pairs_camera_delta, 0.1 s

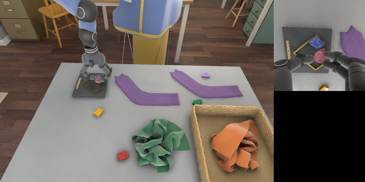R -208 -63 988, 1 69 73, 100 3 -5, 25, tips 0 -26 159, 15 22 160, -15 22 160. Camera 726, 0 -69 -73

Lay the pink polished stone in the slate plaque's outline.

position x=+1 y=+4 z=+5 rotation rx=-0.3 ry=-0.4 rz=-0.1 grip=-15 thumb thumb_x=+0 thumb_y=+6 thumb_z=-2 index index_x=+0 index_y=-5 index_z=-2 middle middle_x=+0 middle_y=-3 middle_z=-1
